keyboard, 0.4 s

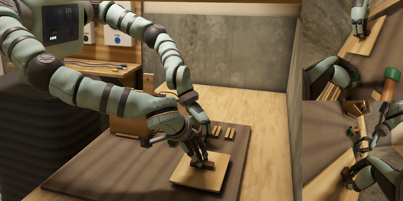R 130 426 737, 47 87 -17, 34 0 94, 19, tips 13 22 104, 20 54 105, 5 54 106. L 145 444 898, 0 100 0, -70 0 71, 14, tips 13 -27 104, 20 -53 105, 6 -54 105. Base. Camera 1272, 0 33 94, 100 0 0

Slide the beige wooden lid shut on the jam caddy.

R> a1 r41 s1 x16 thumb 0 -5 2 index 0 2 0 middle 0 3 1 L> d10 r39 w32 q1 x14
